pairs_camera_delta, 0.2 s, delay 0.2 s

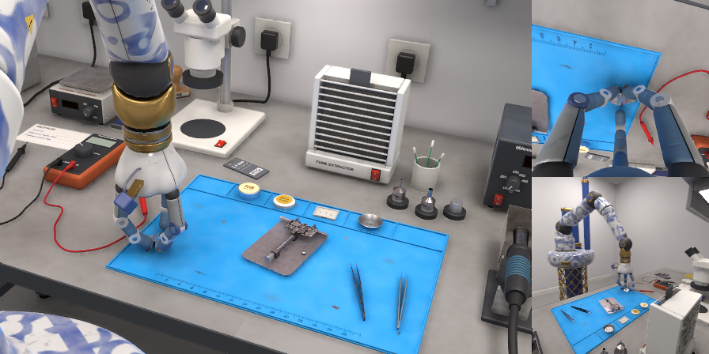R -151 82 897, -2 85 53, -76 -36 54, 27, tips 0 -14 147, 12 7 147, -32 19 147. Camera 543, 5 -87 -50

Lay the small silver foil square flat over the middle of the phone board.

position x=+0 y=+0 z=+0 rotation rx=+0.1 ry=+0.0 rz=+0.0 grip=-4 thumb thumb_x=+0 thumb_y=+4 thumb_z=+0 index index_x=-3 index_y=-2 index_z=+0 middle middle_x=+0 middle_y=+0 middle_z=+0
